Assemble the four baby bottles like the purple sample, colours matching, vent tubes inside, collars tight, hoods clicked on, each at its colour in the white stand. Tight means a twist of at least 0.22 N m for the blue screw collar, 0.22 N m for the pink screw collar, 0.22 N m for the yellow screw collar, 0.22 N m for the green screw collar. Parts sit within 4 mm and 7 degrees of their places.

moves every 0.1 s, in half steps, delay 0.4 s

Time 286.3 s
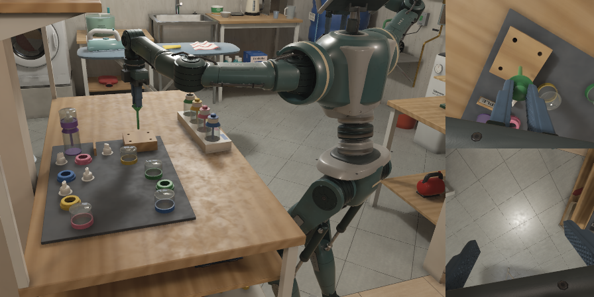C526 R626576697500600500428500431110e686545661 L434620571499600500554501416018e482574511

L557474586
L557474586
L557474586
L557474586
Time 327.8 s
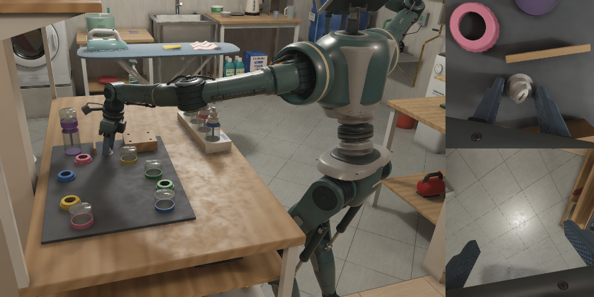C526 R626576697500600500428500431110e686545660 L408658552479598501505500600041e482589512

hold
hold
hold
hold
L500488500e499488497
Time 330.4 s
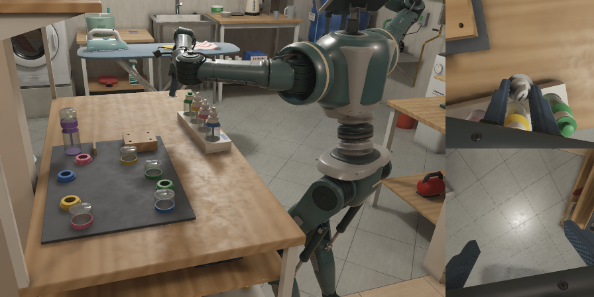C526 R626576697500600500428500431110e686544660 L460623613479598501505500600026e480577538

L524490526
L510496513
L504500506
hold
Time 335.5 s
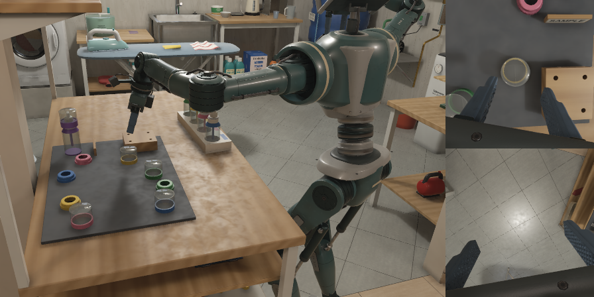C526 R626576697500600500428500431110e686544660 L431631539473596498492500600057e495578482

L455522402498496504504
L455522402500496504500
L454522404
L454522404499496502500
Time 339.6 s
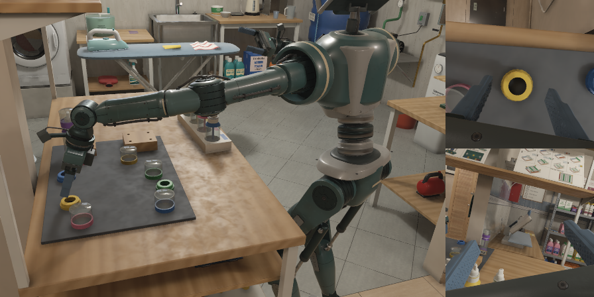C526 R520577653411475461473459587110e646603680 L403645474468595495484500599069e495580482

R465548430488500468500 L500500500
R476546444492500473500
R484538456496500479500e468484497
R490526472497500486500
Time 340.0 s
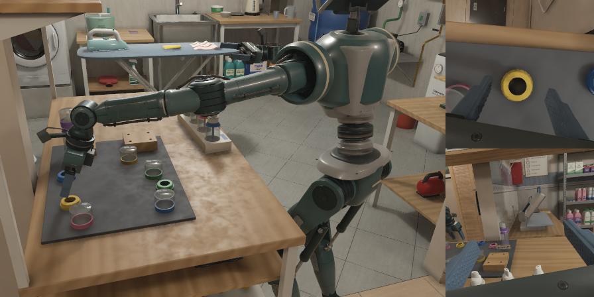C526 R505586633408490462463487592110e628599681 L403645474468595495485500599069e495580482

R496514485500500491500
R499506493
R501502498
hold
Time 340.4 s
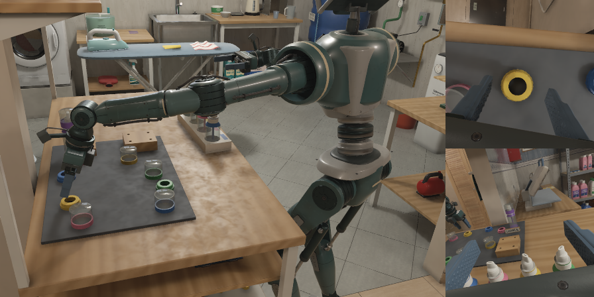C526 R500595621408506462462499592110e617594680 L403645474468595495485500599069e495580482

hold
R498522499500500500495 L500516500
R496548498500500500484 L500530500
R494578499 L499542502
R494598499499500502488 L500546500
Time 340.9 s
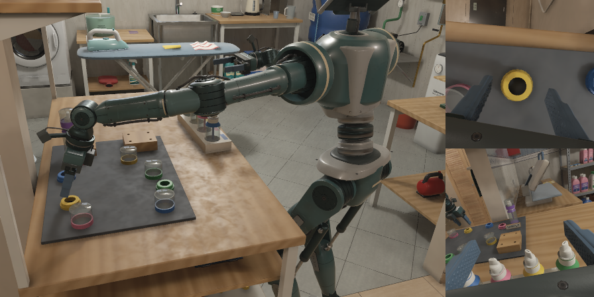C526 R500596621408507462462500592110e616593680 L403645474468595495485500599069e495580482

R494612498 L500542500
R494612498500500500489 L500530500
R494610498 L500514500
R494602498500500500495
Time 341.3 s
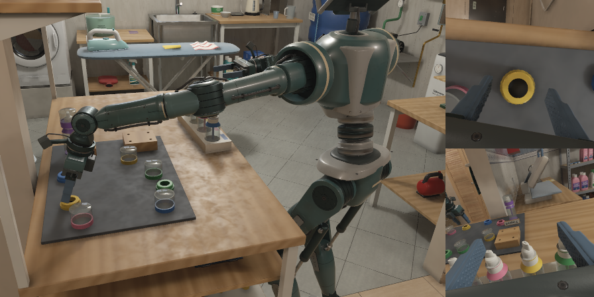C526 R499605621408507462462500592094e616600678 L403651474468595495485500599069e494582483

R496580498
R498552499 L500500500
R498524499
R500508500
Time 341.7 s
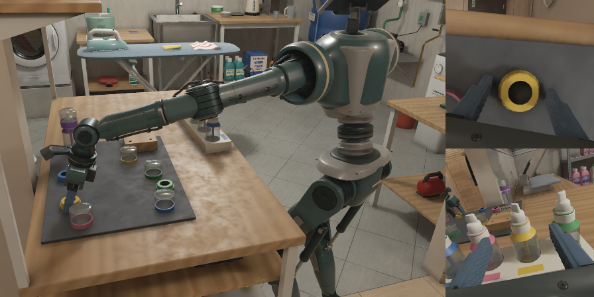C526 R498629620408507462462500592074e619619670 L403657474468595495484500599069e493584485

hold
hold
L500500500502500501471
hold
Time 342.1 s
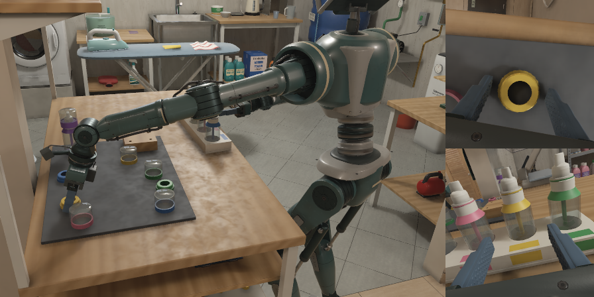C526 R497641619408507462462500592070e620627664 L403657474468595495485500599069e493584485

hold
hold
hold
hold
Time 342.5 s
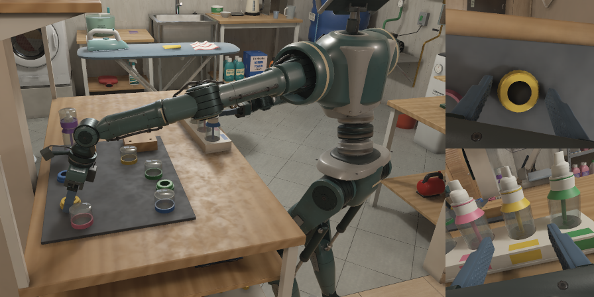C526 R497641620408507462462500592070e620627664 L403657474468595495484500599065e493584485

L500496500
L502478501
L505460509
L522456534
L540466563500502500500
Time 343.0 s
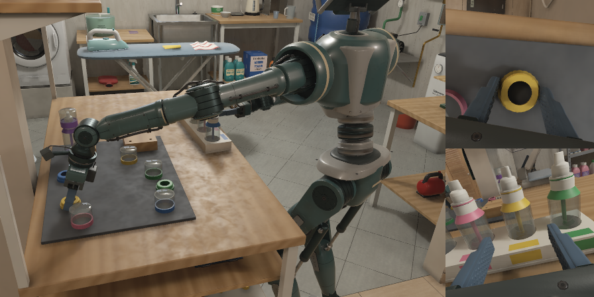C526 R497641620408507462462500592070e620627664 L403657474468595495485499599053e493584485

L550472581500504500500
L555472589500504500500
L560472593500504500500
L560474593501504498500
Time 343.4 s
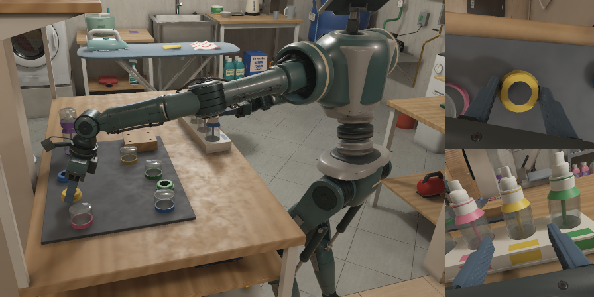C526 R497641620408507462462500592070e620627664 L405651477468595495484500599053e496580480

L560474593501504498500
L558476593501504498500
L558474593501506498500
L558474593
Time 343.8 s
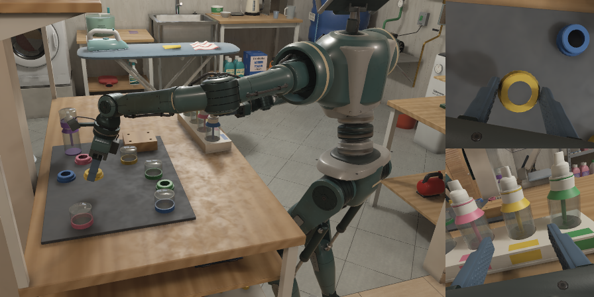C526 R497641620408507462462500592070e620627664 L416645495467594496487500599053e503575472

L557474595501504498500
L558476593498504499500
L558474593498504499500
L558474593500504500500
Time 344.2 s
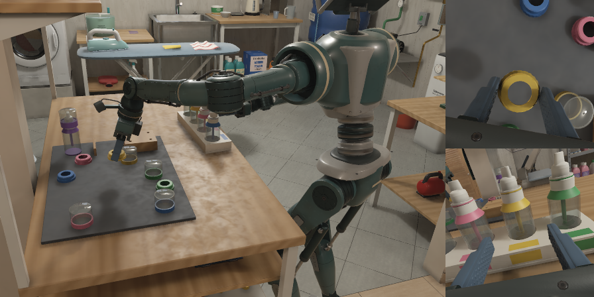C526 R497641620408507462462500592070e620627664 L428639515467594497490500600053e505574471

L558474593501504498500
L556474592501504498500
Re500500500 L557472595500504500500e461512555
L558474593500506500500
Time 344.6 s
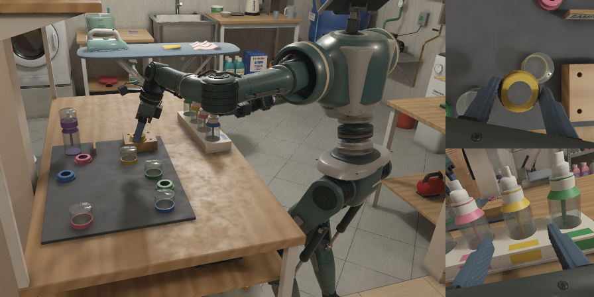C526 R497641620408507462462500592070e620627664 L440633535467594497493500600053e501576474

L558472593
L558474593501504498500
L558474593500504500500
L558474593500504500500
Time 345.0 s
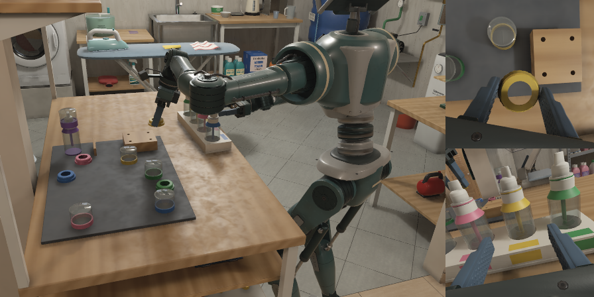C526 R497641620408507462462500592070e620627664 L452628555467594499496500600053e494579484

L558472593500504500500
L558474593501504498500e479492598
L558474593501504498500e487472601
Re501500498 L556472592500504500500e495454598
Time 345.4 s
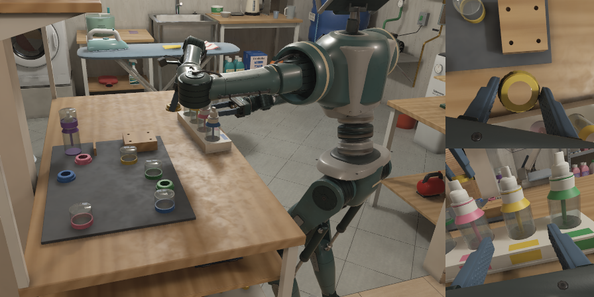C526 R497641620408507462462500592070e620627664 L464622574467594500499500600053e485581500

L557474590500504500500e502442595
L554480587500504500500e509446589
L537496562e511462561
L519516532503502499500e506484527
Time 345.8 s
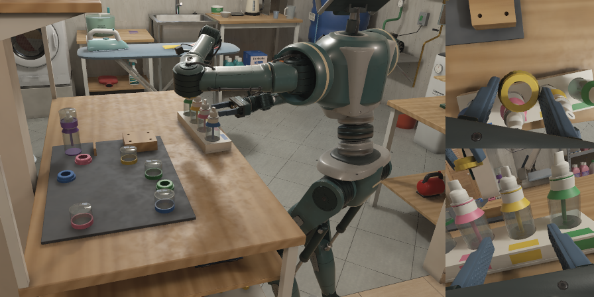C526 R497641620408507462462500592070e620627664 L476616594467595501502500600053e480579521

L506518511503502499500
L503512503
hold
hold
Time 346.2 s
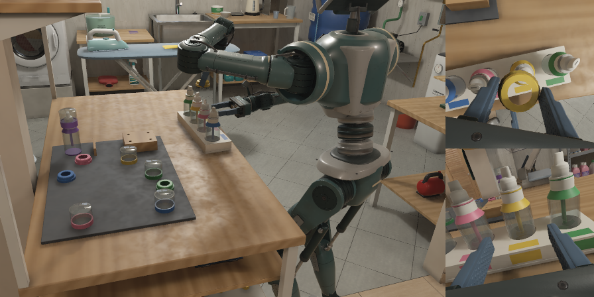C526 R497641620408507462462500592070e620627663 L486612612467594501504501600053e481569539

hold
L489502500
L478504501
L473510501
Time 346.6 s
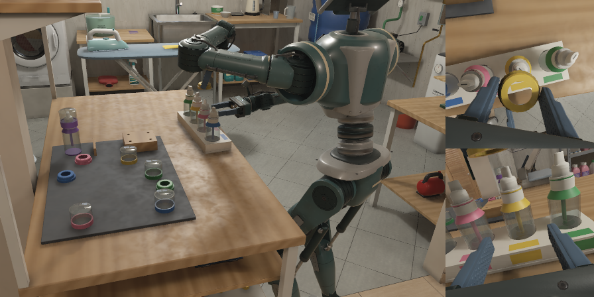C526 R497641620408507462462500592070e620627663 L487615613467595502505500600053e481569540

L473514501
L480520500
L487524501
L494530499
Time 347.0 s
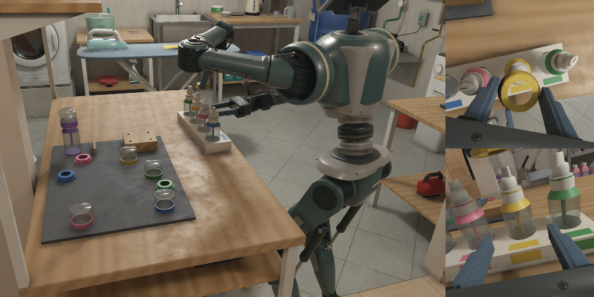C526 R497641620408507462462500592070e620627663 L485616613467595502505500600053e481569540

L498534499
L500536500
L500538500
L500536500
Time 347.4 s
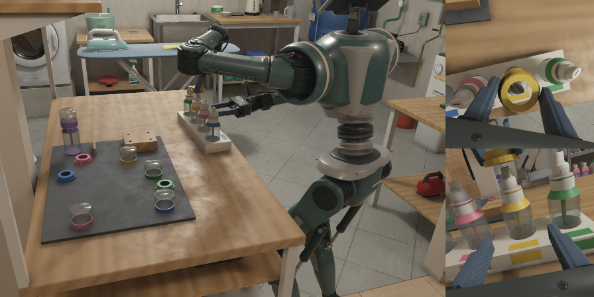C526 R497641620408507462462500592070e620627663 L481620613467595502505500600053e481571539

L500530500
L500516500
hold
hold
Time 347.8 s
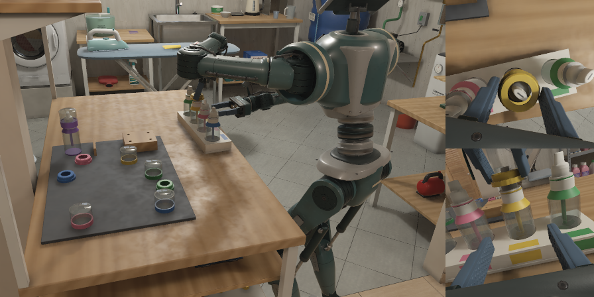C526 R497641620408507462462500592070e620627663 L480627613467595502505500600053e481574539

L500502500498500499515
hold
hold
hold
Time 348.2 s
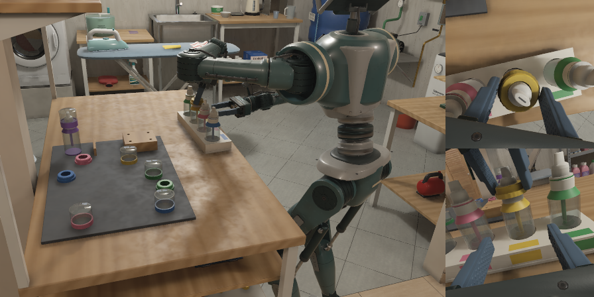C526 R497641620408507462462500592070e620627663 L480631613467594502505500600053e481576538

L500500500501494498500
L500500500501486494500
L503500499499476487500
L503498497502464481500
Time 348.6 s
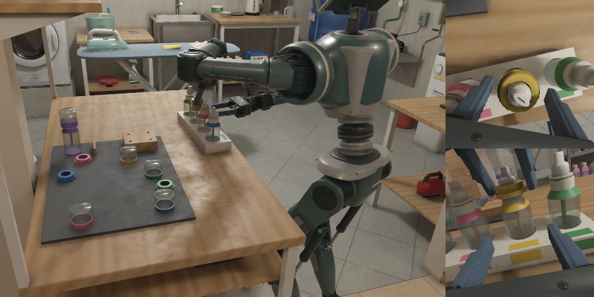C526 R497641620408507462462500592070e620627663 L480631613468595501505500600068e481576539

R491498496 L503498499503454477500
R474496489 L503500499506450476500
R457494479 L502500501508450477500
R442496473 L502500501510454478500
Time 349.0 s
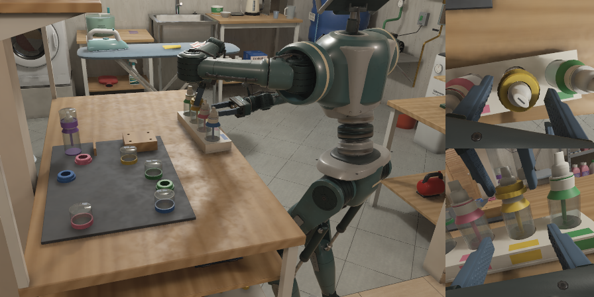C526 R497641620408507462462500592070e620627663 L480631613472596498495500600068e481577540

R438496473 L501502503508462482500
R440498476 L499502502507474488500
R451500481 L500502500505472493500
R461500485 L500500500503454497500e499494497
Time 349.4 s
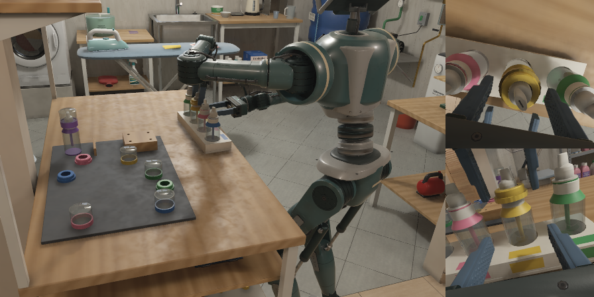C526 R492640617408507462462500592070e615627662 L481631613489599496461500592068e481579540

R474498491 L502498501500440500500
L500498500500434500500
R498500499500502500474 L500500500500448500500
L500500500500474500500
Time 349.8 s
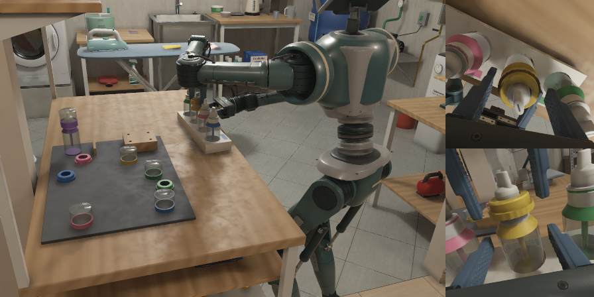C526 R480640612408507462461500592070e603626655 L481632613500600500440500580068e481580538

hold
hold
hold
hold
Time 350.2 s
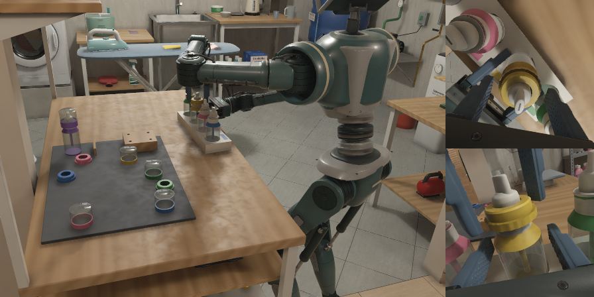C526 R477640610408507462462500593067e600625653 L481631613500600500412500548068e481579538

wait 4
L498504499500488500500
L497506497500478500500
L497504497500482500500
hold
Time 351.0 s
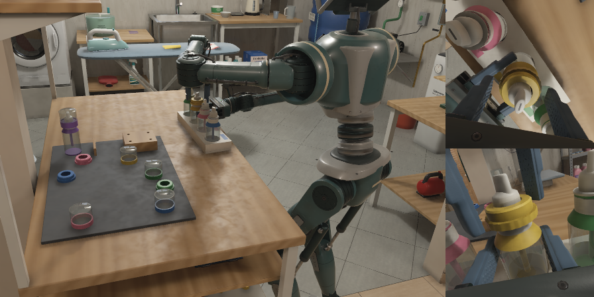C526 R477640610408507463462500593053e600626653 L481631613500600500411500545068e481579538

hold
hold
L500500500500500500472
hold
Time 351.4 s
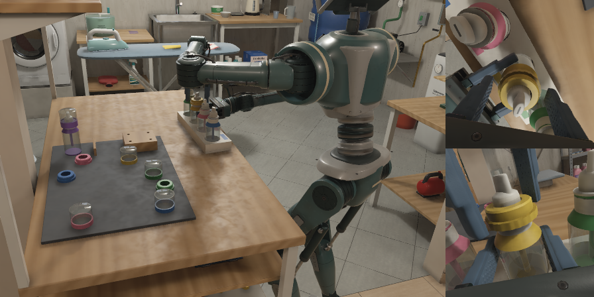C526 R477640610408507463462500593053e600626653 L481632613500600500406500535068e481580537

hold
hold
hold
hold
L500502500
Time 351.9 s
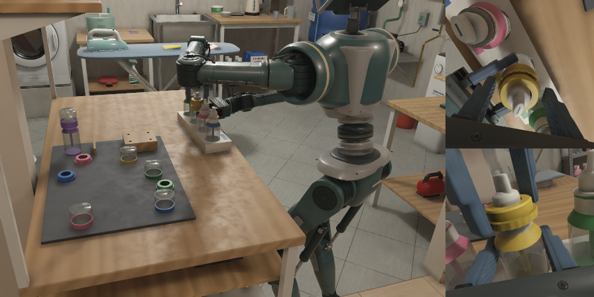C526 R477640610408507462462500593053e600626653 L481632613500600500406500535056e481580537

hold
L500504500500524500500
L500504500500568500500
L500504500500602500500
L500504500500612500500
L500504500500612500500
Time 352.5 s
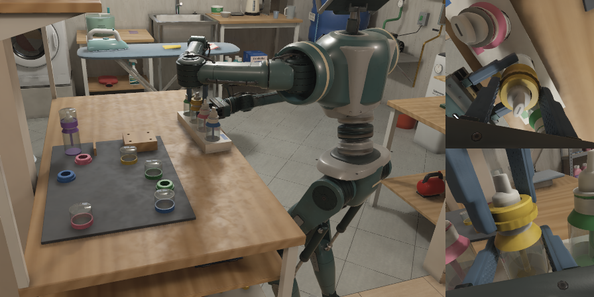C526 R477640610408507463462500593053e600626653 L481632613500600500407500537051e481580537

L500504500499614502500
L500504500499614502500
L501504498499614502500
L501504498499614502500e499492502
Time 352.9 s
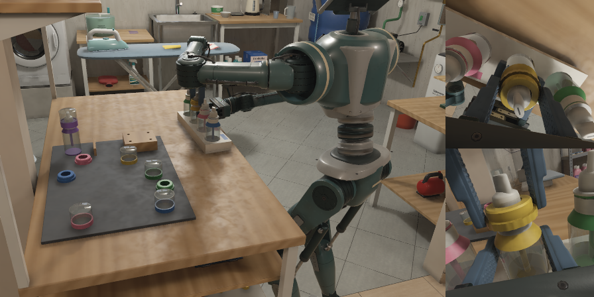C526 R477640610408507463462500593053e600626653 L481632613500600500453500588051e480580537

L501506498499614502500
L501506498499614502500
L501504498497614501500
L499504497497614501500
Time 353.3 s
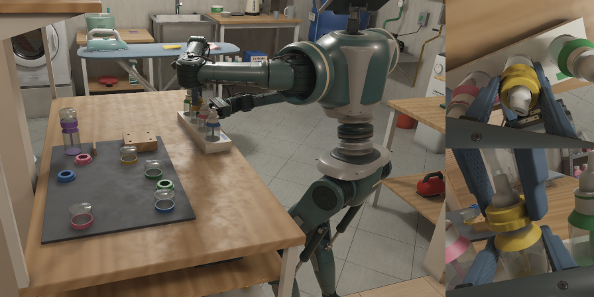C526 R477640610408507462462499593053e600626653 L481632613500600500532500595051e481580537

L499504497499614502500
L499504497499614502500
L499504497499614502500
R499500502498500499500 L499504497499614502500
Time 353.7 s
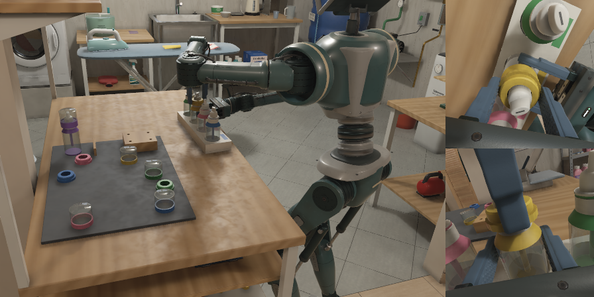C526 R477640610408507462462500593053e600626653 L481632613500600500591500541051e480579537

L497504497498612504500e500496500
L496504498498614504500
L496504498501614503500
L496504498501614503500
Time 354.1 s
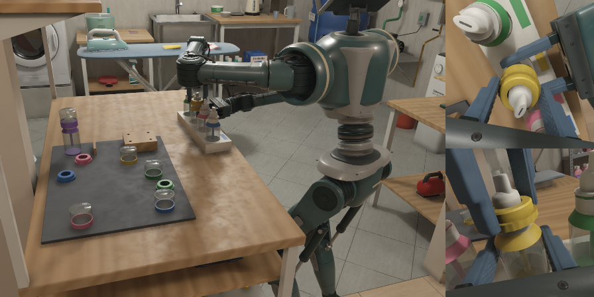C526 R477640610408507462462499593053e600626653 L481632613501600500592499461051e481580537

L496504498501614503500
L498504499501614503500
L498504499501614503500e499492497
L497504501502614501500
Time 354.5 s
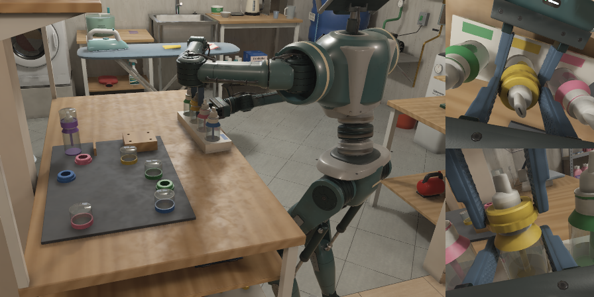C526 R477640610408507462462499593053e599626653 L481632613501600500535499406051e481579538

L497504501502614501500
R502500501 L497504501502614501500
L498504499502614501500
L498504499502588501516
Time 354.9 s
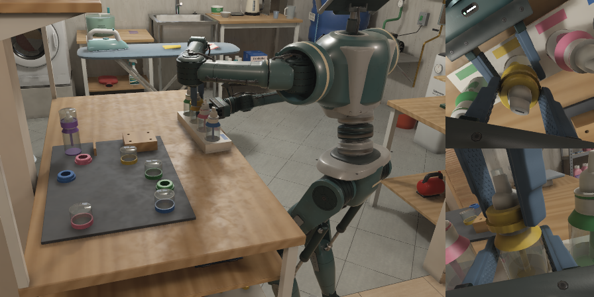C526 R477640610408507462462500593053e599626653 L481633613500600499455499411051e480579538

L500504500500544500500
L500502500500514500500
hold
L500500500502476501500
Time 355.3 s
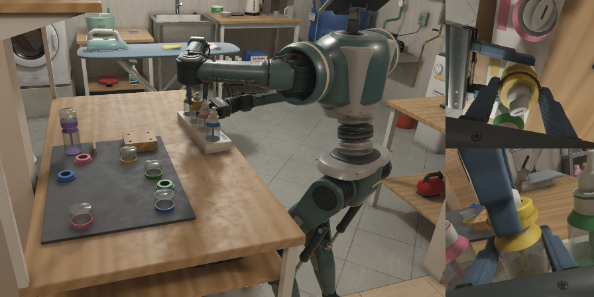C526 R477640610408507463462500593053e599626653 L481633613500600500405500470052e480578538

L500500500500430500500
L500500500501398498500
L499500502501388498500
L500500500500388500500e500496500
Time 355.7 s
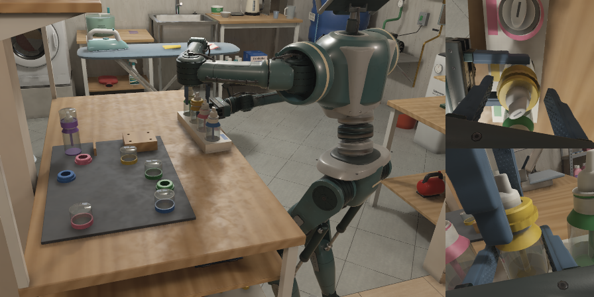C526 R477640610408507462462500593053e600626653 L481633613500600500403500476067e480579537

L500500500500386500500
L500498500500386500500
L500500500501386498500
L500500500501386498500
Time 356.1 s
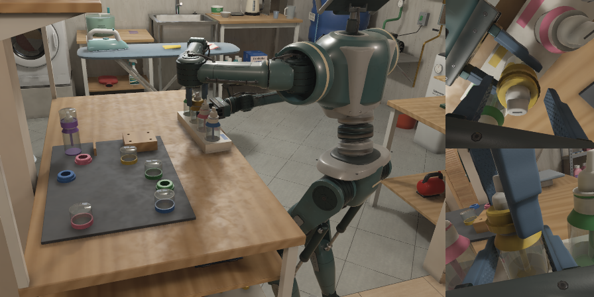C526 R477640610408507462462500593053e600626653 L481633613500600500439500421067e480579537

L500500500500386500500
L500498500500386500500
L500500500500386500500e500498500
L500500500502388501500
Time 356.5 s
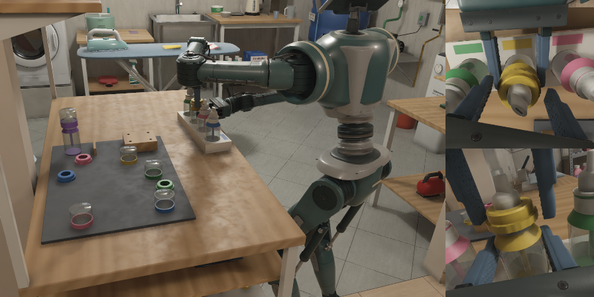C526 R477640610408507462462500593053e600626653 L481633613500600500518500402067e481579537

L500500500502388501500
L500500500501388498500
L500500500501386498500
L500500500501386498500e499494502
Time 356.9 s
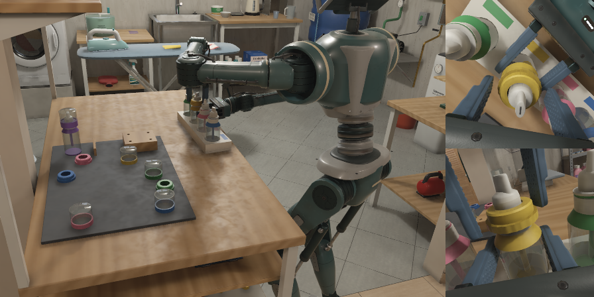C526 R477640610408507462462500593053e600626653 L481633613500600499585500447067e481579537

L500500500500386500500
L500498500500386500500
L500498500500386500500
L500500500501386498500
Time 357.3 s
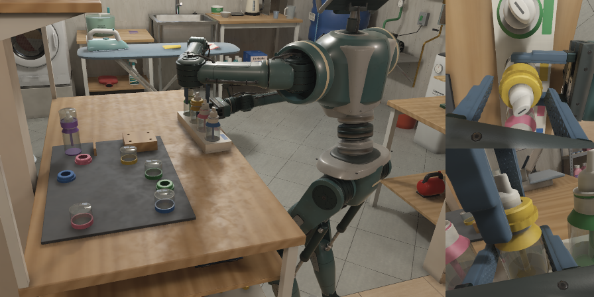C526 R477640610408507462462500593053e600625653 L481633613500600500597500526067e481580537

L500500500501388498500
L500500500500410500500
L500500500500456500500
L500500500500488500500
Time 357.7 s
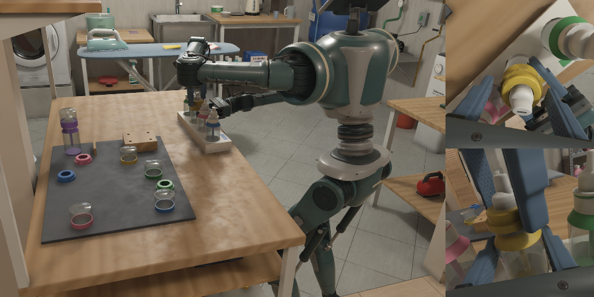C526 R477640610408507462462500593053e600626653 L481633613500600500547500588067e480579537

L500500500
L500500500500500500473
hold
hold
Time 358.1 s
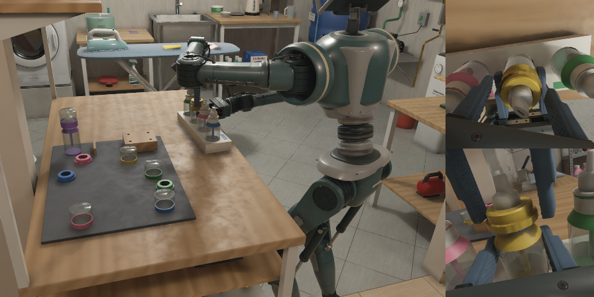C526 R477640610408507462462500593053e600626653 L481633613500600500497500600067e481580537

hold
hold
hold
L500500500500524500500
